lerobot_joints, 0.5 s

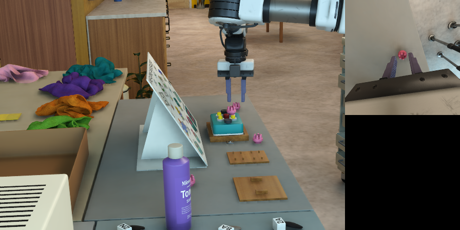R joints 25 97 106 95 84 73 -4, 412 -503 38, 0 0 -100, -91 42 0, 32. Torso joints 576. Base. Camera 1008 1079 497, -23 -93 -29, -97 25 -4
{"j1.pos": 25.5, "j2.pos": 96.7, "j3.pos": 106.4, "j4.pos": 95.2, "j5.pos": 84.3, "j6.pos": 73.3, "j7.pos": -3.9, "grip.pos": 29, "t1.pos": 576.0, "forward.pos": 0.0, "left.pos": 0.0, "turn_left.pos": 0.0}

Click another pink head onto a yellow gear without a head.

{"j1.pos": 25.8, "j2.pos": 95.8, "j3.pos": 107.3, "j4.pos": 94.8, "j5.pos": 85.3, "j6.pos": 72.4, "j7.pos": -4.0, "grip.pos": 29, "t1.pos": 576.0, "forward.pos": 0.0, "left.pos": 0.1, "turn_left.pos": 0.0}
